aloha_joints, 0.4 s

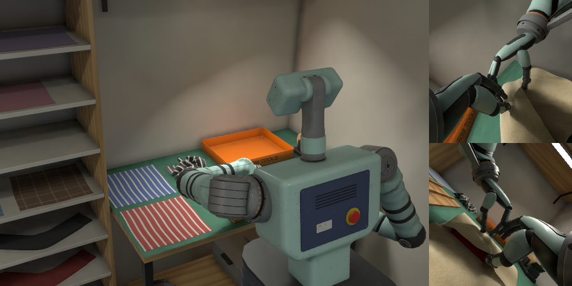R joints -9 31 -13 129 -14 -34 55, 447 -246 46, 67 5 -74, 74 6 67, 47, tips 13 10 105, 17 70 104, 3 68 105. L joints 79 13 -79 69 111 -22 -34, 472 -216 50, 3 -43 -90, -8 90 -43, 7, tips 13 -29 105, 18 -49 105, 3 -49 105. Torso joints 197. Base. Camera -789 782 1013, 78 -44 -44, -49 -87 2
[1.371, 0.231, -1.374, 1.212, 1.937, -0.384, -0.587, 0.09, 0.013, -0.029, 0.105, 0.018, -0.049, 0.105, 0.003, -0.049, 0.105, -0.160, 0.533, -0.228, 2.248, -0.236, -0.602, 0.965, 0.58, 0.013, 0.010, 0.105, 0.017, 0.070, 0.104, 0.003, 0.068, 0.105, 0.197, 0.000, 0.000, 0.000]

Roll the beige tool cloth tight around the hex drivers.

[1.371, 0.226, -1.376, 1.206, 1.935, -0.385, -0.589, 0.17, 0.012, -0.025, 0.105, 0.018, -0.051, 0.106, 0.003, -0.050, 0.105, -0.168, 0.545, -0.227, 2.265, -0.216, -0.620, 0.966, 0.59, 0.013, 0.011, 0.105, 0.019, 0.074, 0.104, 0.003, 0.068, 0.105, 0.197, 0.000, 0.000, 0.000]
